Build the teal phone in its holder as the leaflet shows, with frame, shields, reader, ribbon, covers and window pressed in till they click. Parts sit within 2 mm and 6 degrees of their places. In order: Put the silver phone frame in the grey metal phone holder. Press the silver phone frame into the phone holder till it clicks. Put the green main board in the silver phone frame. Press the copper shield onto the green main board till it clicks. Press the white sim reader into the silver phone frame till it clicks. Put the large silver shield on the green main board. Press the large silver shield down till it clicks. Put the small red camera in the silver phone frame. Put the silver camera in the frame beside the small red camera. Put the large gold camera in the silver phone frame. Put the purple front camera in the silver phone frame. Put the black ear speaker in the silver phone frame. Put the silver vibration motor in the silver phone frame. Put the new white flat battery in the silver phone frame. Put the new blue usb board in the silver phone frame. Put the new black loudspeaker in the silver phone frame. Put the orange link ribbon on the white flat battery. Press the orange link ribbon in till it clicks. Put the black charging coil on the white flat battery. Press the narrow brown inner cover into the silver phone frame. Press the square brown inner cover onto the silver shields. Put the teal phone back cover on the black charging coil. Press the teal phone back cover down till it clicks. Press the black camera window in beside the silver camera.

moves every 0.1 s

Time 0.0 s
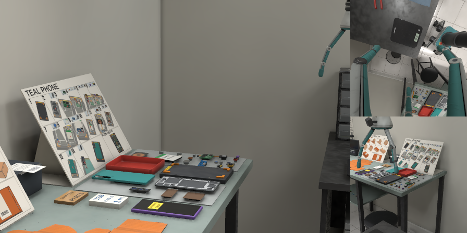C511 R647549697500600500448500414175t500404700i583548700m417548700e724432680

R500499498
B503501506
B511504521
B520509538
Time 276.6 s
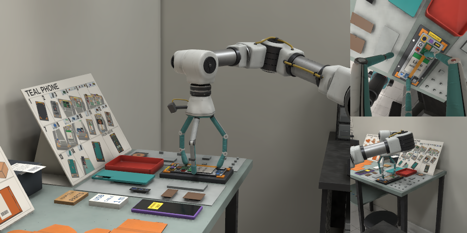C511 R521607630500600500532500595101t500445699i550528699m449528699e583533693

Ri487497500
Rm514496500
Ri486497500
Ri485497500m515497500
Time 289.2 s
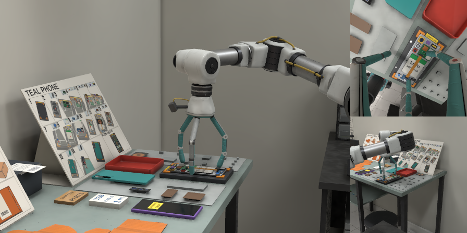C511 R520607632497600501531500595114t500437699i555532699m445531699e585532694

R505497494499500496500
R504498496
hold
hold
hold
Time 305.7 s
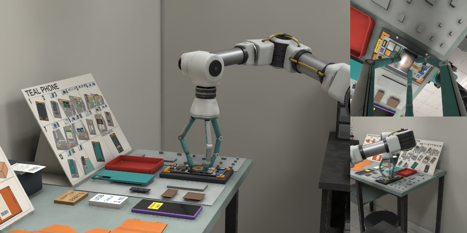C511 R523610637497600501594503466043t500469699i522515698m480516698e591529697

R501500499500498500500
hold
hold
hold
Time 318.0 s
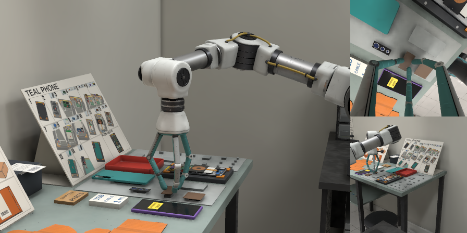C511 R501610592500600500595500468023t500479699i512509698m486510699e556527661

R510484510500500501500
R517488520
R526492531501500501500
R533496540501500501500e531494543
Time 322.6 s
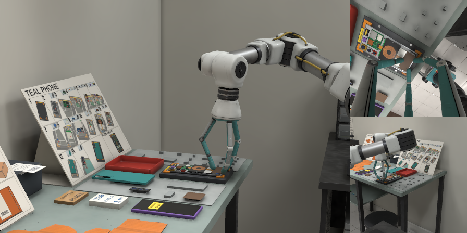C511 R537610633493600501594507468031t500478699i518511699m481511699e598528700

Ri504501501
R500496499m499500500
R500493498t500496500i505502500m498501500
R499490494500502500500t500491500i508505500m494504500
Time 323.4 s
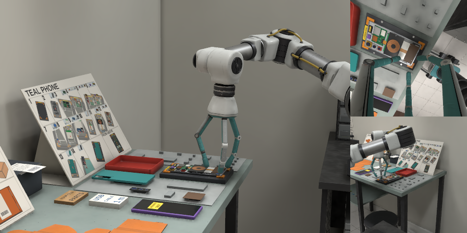C511 R534606627494600501591506458055t500467700i530517700m471517700e592525696

R475498440499528498500e449485455
R473498434498531498500e447487448
R472498432498532498500e451489446
R473498434499531498500
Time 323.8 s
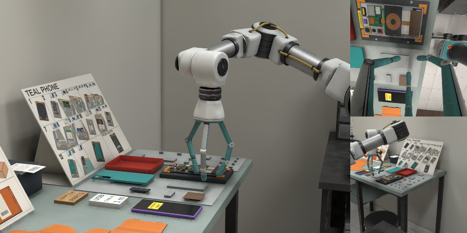C511 R523606605498600501569502428055t500466700i530517700m470517700e574520681

R475499438499529498500
R479500449499524498500
R484500460499519499500
R490501475499512500500
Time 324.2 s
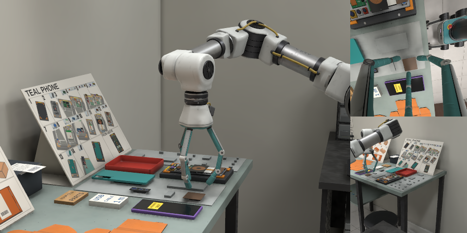C511 R516606591500600501550501413055t500466700i530517700m470517700e562518665

R496502486
R499503494
R500502498
hold
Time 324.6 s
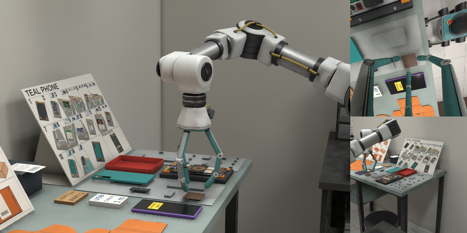C511 R514607587500600500545500411055t500466700i530517700m470517700e560519662

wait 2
R501500499
R501502499
R501505499
R501508500
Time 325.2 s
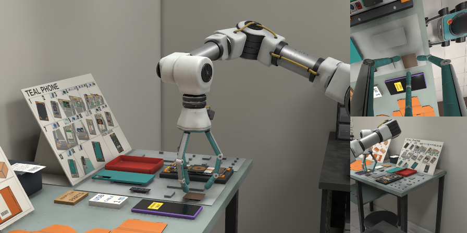C511 R514608587500600500545500411055t500466700i530517700m470517700e560519662

R501510499
R501510499
R500509499
R500507499
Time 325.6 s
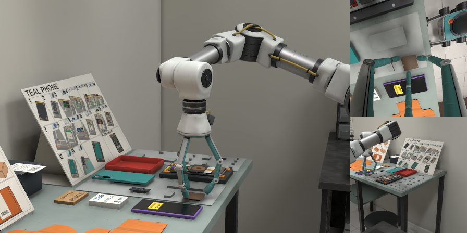C511 R514611587500600500545500411055t500466700i530517700m470517700e559521663

hold
hold
R501500499
Rt500505500i495498500m505497500
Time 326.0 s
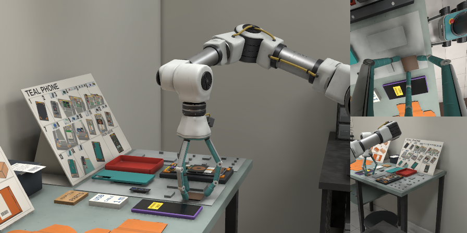C511 R514613587500600500545500411055t500467700i530517700m470517700e559521662

hold
Rt500505500i495498500
Rt500503499i496498499m504498499
Rt500507498i491494497m510494497
Rt500508498i491494497m510494497
Ri491495498
Rm509495498
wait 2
R501495499
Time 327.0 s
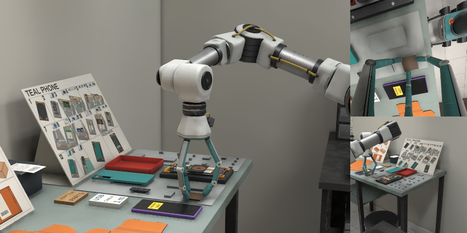C511 R514612588500600500545500411044t500472699i525515699m475514699e559521663

R501491499
R500485501
R500482506
R498484517
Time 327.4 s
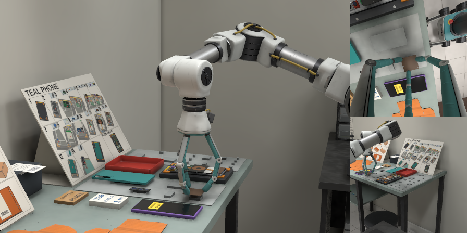C511 R514609588500600500545500411044t500473699i525515699m475515699e560520663

R496489529
R494494542
R492496553e522504535
R491497563e526505538
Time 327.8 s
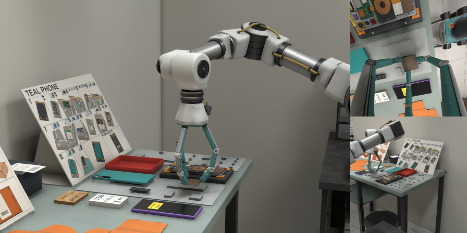C511 R513606600500600500545500411044t500473699i525515699m475515699e566520671

R491497569
R490497571
R491498571501501500500
R491499568
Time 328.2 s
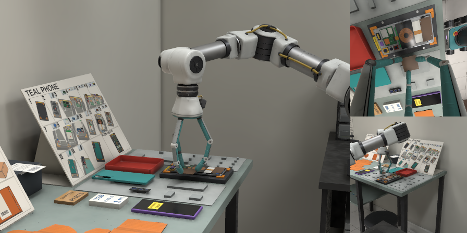C511 R511606623500600500545500411044t500473699i525515699m475515699e576522684

R492498562
R493499551
R495500540
R496502525
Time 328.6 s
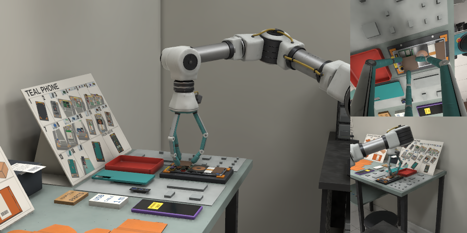C511 R509606642500600500544500410044t500473699i525515699m475515699e583526691

R498502513
R500502504
R500501501
hold
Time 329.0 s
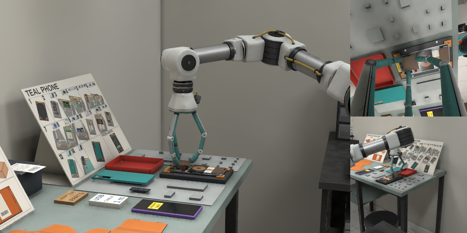C511 R509607645500600500544500410044t500473699i525515699m475515699e584526692

R501500499
hold
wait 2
R501499499499499500500
R501500500499498500500
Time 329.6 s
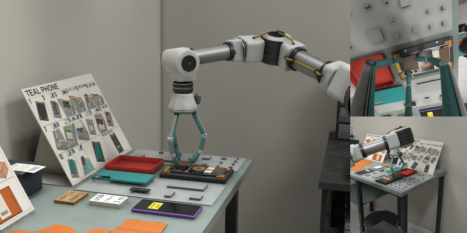C511 R509607646500600500544500410044t500473699i525515699m475515699e584527692

R501501500
R501502500499499501500
R501503499
R501503499
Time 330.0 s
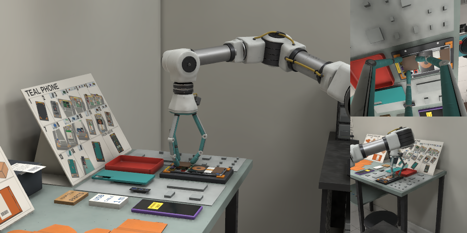C511 R509608646500600499546499411044t500473699i525515699m475515699e585528693

hold
R500502499
R501503499e499499499
R501505499e498501499
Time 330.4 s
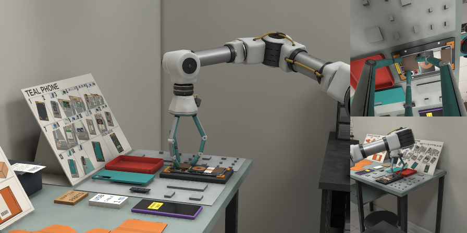C511 R509609646499600499546499411044t500473699i525515699m475515699e585528693

R501507499
R501509499
R501510499
R501510499
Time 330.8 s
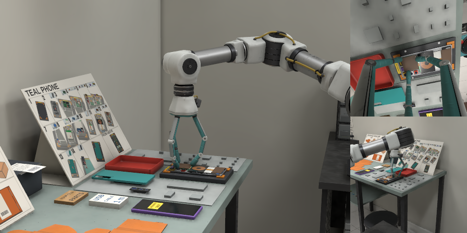C511 R509609646499600499546499411044t500472699i525515699m475514699e585527693

R501510499
hold
hold
R501506500
R500502500
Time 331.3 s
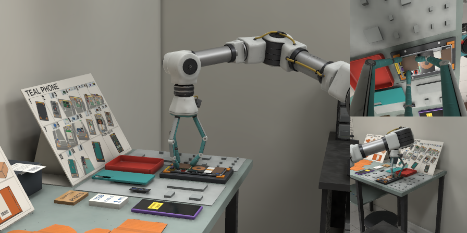C511 R509610646499600499546499411044t500472699i525514698m475514699e585528693

R500500500
R500499499
Rt500505499i493495499m508496498
R500498499t500503500i495496500m506496499
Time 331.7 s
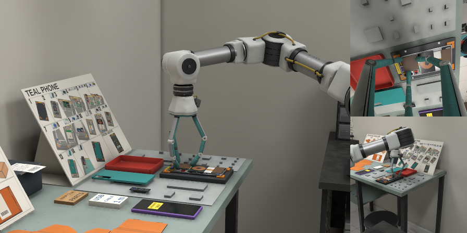C511 R509609646499600499546499411044t500473699i525515699m475515699e585528693

R501496499t500502500i496497500m505497499
R500493499500499500500t500501500i497497500m504498499
R499490498500497500500t500492501i505502500m495502500
R497488497500493501500t500475502i520511501m480511501
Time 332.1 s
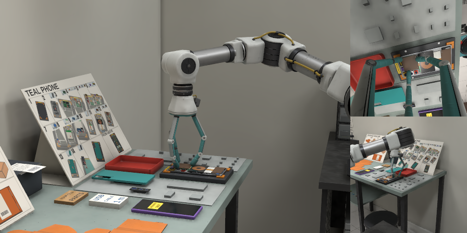C511 R509609646500600499546499411044t500473699i525516700m475515700e585527692

R493489495500486501500t500464501i530517500m469517501
R488496492500479500500t500471499i526515499m474515499
R482499490501470500500i514508499
R478499487501463500500m495503499
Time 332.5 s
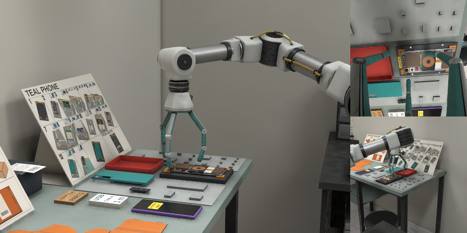C511 R505606644500600499564499423116t500435700i555532699m444532700e582527690

R475498485501456501500
R472499484501451501500e476506480
R468499483500446501500e474507477
R467499482501443501500
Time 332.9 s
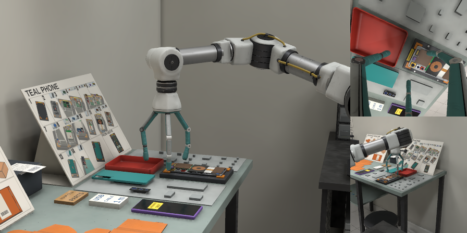C511 R495606640500600499594500466119t500434699i557533700m443533699e573529684

R466498482501441501500
R466498481501440501500
R466498481500441501500
R466499482500442501500
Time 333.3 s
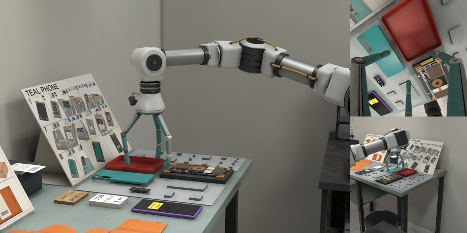C511 R485606636500600500597500523119t500434699i557533700m443533699e564532675

R468499483500445501500
R471498484501448501500
R474498485501454501500
R478499487501460501500
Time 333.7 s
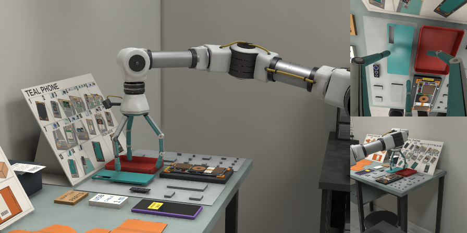C511 R473606631500600500562500579119t500434699i557533700m443533699e556535665

R482500489501468501500
R487501492500476500500
R492501495500484500500
R496502497
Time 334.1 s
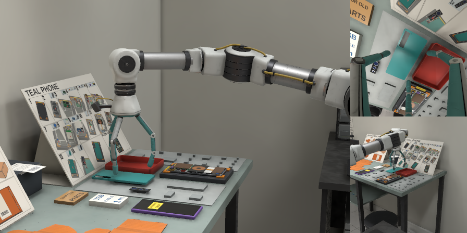C511 R468606628500600500535500594119t500434699i557533700m443533699e552537659

R499502498
hold
hold
R501500499
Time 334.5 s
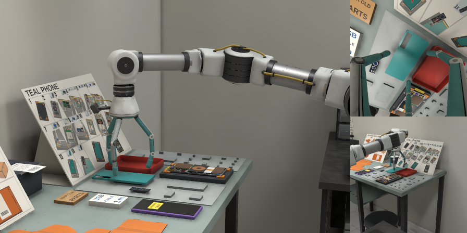C511 R467607628500600500532500595119t500434699i557533700m443533699e552537659

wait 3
R501500499
R501501499
R501505499
R501508499
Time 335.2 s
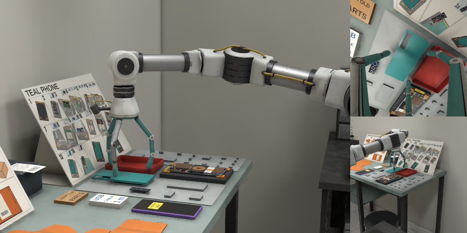C511 R467608628500600500532500595119t500434699i557533700m443533699e552538659

R501511499
R501512499
R501510499
R501508499
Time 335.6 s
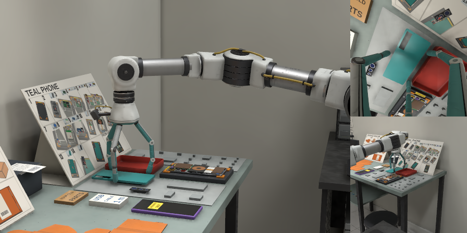C511 R467612628500600500532500595119t500434699i557533700m443533699e552539659

hold
hold
hold
Rt500505500i496498500m505498500
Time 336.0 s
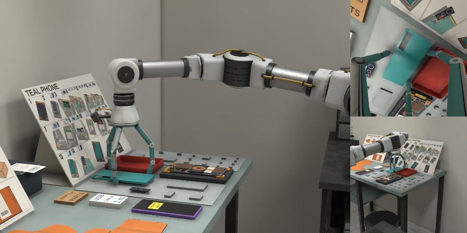C511 R467613628500600500532500595119t500434699i557533700m443533699e552540659

hold
Rt500505500i496498500m504497500
Rt500505500i496497500m504497500
Rt500505500i496497500m504497500
Rt500505500i496497500m505498500
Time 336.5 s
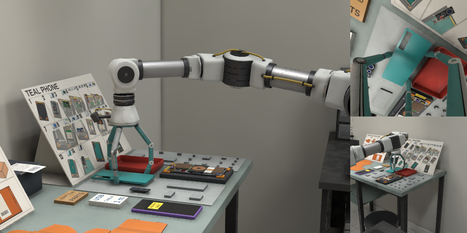C511 R467613628500600500532500595106t500441699i551530700m449530699e552540659

Rt500500501i496497500m500500501
Rm499500500
Ri496497500
Rt500499500i496497500
Rt500499499
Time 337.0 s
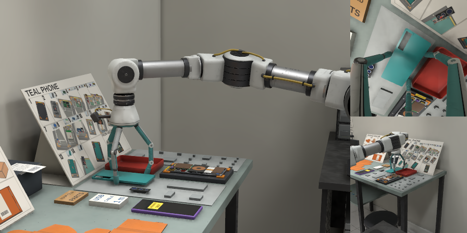C511 R467613628500600500532500595105t500440700i549529700m449530699e552540659

Rt500499499i496497500
Rt500499500i496497500
Ri496497500
Ri496497500
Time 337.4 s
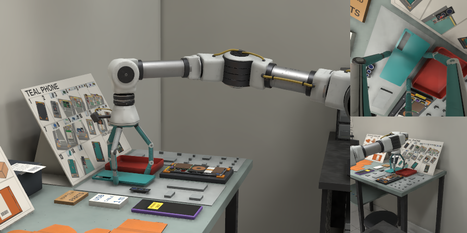C511 R467613628500600500532500595105t500436700i546527700m449530699e552540659

Rt500500499i496497500
Ri496497500
Ri496497500
Rt500501501i496497500
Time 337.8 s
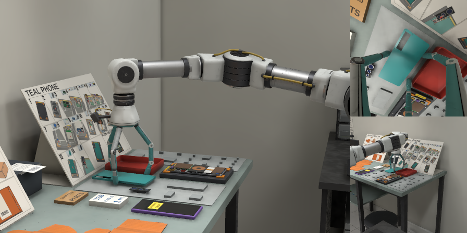C511 R467613628500600500532500595104t500435699i544526700m449530699e552540659

Rt500501501
Ri496497500
Rt500501500
hold
Ri496497499
